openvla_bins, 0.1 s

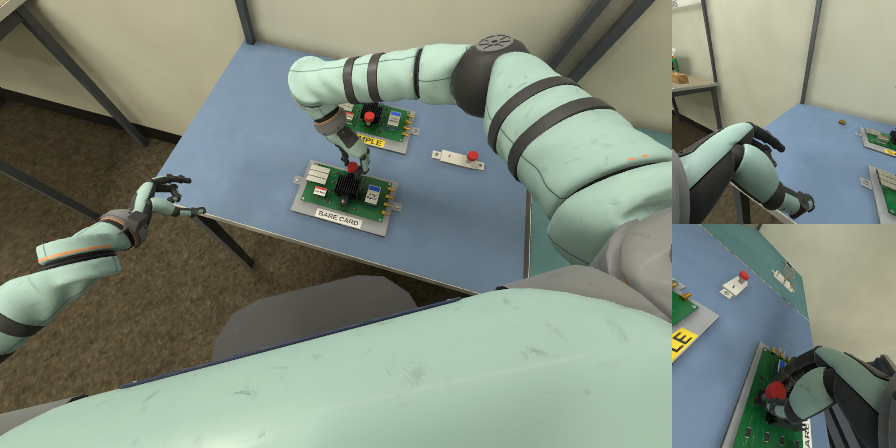R 38 -134 647, -1 39 92, 79 57 -23, 17, tips 12 25 104, 20 55 105, 5 54 105. L -274 -55 537, 64 -11 76, 53 79 -32, 42, tips 13 -2 104, 13 -77 105, 5 -36 62. Base. Head -14 63. Camera 609, 2 -39 -92

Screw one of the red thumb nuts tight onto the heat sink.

128 129 128 127 145 168 7 128 128 128 128 128 128 128 128 128 128 128 128 128 128 128 133 128 128 128 128 128 128 128 128 128 128 128 128 128 128
